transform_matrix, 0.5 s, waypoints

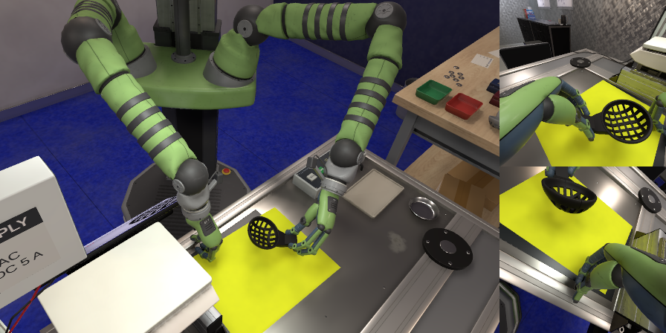R 641 130 812, -30 -31 -90, 64 64 -43, 16, tips 15 26 146, 23 56 143, 6 57 144. L 649 374 865, 11 -55 -83, -98 -21 1, 29, tips 15 -18 147, 23 -60 144, 7 -63 145. Camera 1203 211 1625, -73 4 -68, -2 100 8
right matrix: -0.712 0.636 -0.297 0.641 0.702 0.642 -0.308 0.130 -0.006 -0.428 -0.904 0.812; gripper: 0.016; thumb: 0.015 0.026 0.146; index: 0.023 0.056 0.143; middle: 0.006 0.057 0.144
left matrix: 0.178 -0.977 0.114 0.649 -0.808 -0.211 -0.550 0.374 0.561 0.006 -0.828 0.865; gripper: 0.029; thumb: 0.015 -0.018 0.147; index: 0.023 -0.060 0.144; middle: 0.007 -0.063 0.145

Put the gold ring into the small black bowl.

right matrix: -0.712 0.636 -0.297 0.634 0.702 0.642 -0.308 0.123 -0.006 -0.428 -0.904 0.810; thumb: 0.014 0.026 0.146; index: 0.023 0.057 0.143; middle: 0.006 0.058 0.144
left matrix: 0.178 -0.977 0.114 0.649 -0.808 -0.211 -0.550 0.373 0.562 0.006 -0.827 0.865; gripper: 0.014; thumb: 0.016 -0.029 0.147; index: 0.022 -0.052 0.142; middle: 0.006 -0.058 0.143
